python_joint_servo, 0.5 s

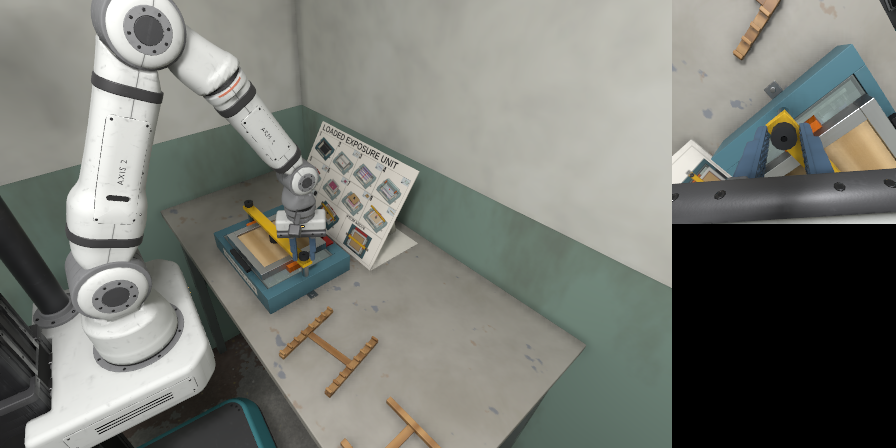R joints -5 19 131 1 30 -57, 441 34 122, 0 0 -100, -88 48 0, 31. Torso joints 531. Base. Camera 164 -589 735, 40 68 -61, 86 -52 -1
arm.servo_j([-0.085, 0.330, 2.291, 0.010, 0.523, -0.993])
arm.gripper.move(0.031)
torso.move(0.531)
base.move(0.000, 0.000, 0.000)

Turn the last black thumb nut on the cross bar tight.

arm.servo_j([-0.089, 0.329, 2.292, -0.001, 0.521, -2.091])
